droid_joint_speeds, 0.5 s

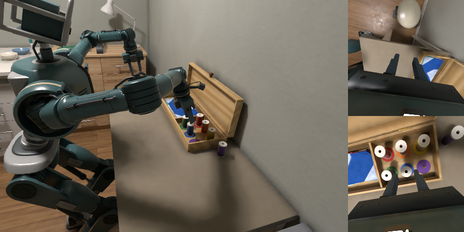R joints 113 31 -111 94 -89 70 -118, 550 -132 900, 34 0 -94, 1 -100 1, 42. L joints 131 70 -110 121 104 -93 -41, 386 301 968, 17 0 -98, 98 0 17, 36. Torso joints 263. Base. Camera 230 -833 1354, 29 81 -51, 95 -30 5

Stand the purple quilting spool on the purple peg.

[-0.01, 0.10, 0.01, -0.08, 0.02, 0.01, -0.17, 0.59, 0.00, 0.00, 0.00, 0.00, 0.00, 0.00, 0.00, 0.67, 0.000, 0.000, 0.000, 0.000]
